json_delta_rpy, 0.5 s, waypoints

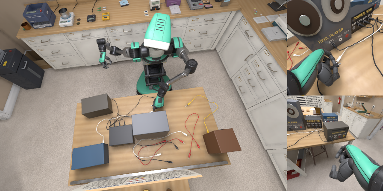R 253 -461 155, 28 39 -87, 82 -58 0, 14, tips 17 26 107, 17 67 108, 6 44 74, -10 41 66, -21 39 59. L 658 -102 43, -8 -31 -95, -99 17 3, 1, tips 18 -35 106, 20 -56 108, 6 -44 65, -10 -40 58, -21 -39 53. Base. Camera 1047 -177 1110, -43 0 -90, 11 99 -5

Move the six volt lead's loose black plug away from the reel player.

{"right": {"position": {"x": 0.3, "y": 0.2, "z": 0.3}, "index": {"index_x": 0.0, "index_y": -0.1, "index_z": 0.0}, "middle": {"middle_x": 0.0, "middle_y": 0.0, "middle_z": 0.1}, "ring": {"ring_x": 0.0, "ring_y": 0.0, "ring_z": -0.5}, "little": {"little_x": 0.2, "little_y": 0.0, "little_z": 0.0}}, "left": {"position": {"x": -2.5, "y": 8.0, "z": 1.0}, "rotation": {"roll": -0.4, "pitch": 0.2, "yaw": 3.0}, "grip": 0.00, "thumb": {"thumb_x": 1.0, "thumb_y": -5.9, "thumb_z": -3.1}, "index": {"index_x": 0.5, "index_y": 7.2, "index_z": -4.3}, "middle": {"middle_x": 0.0, "middle_y": -1.0, "middle_z": -2.3}, "ring": {"ring_x": -0.2, "ring_y": -2.7, "ring_z": -1.8}, "little": {"little_x": -0.4, "little_y": -1.8, "little_z": -1.6}}}
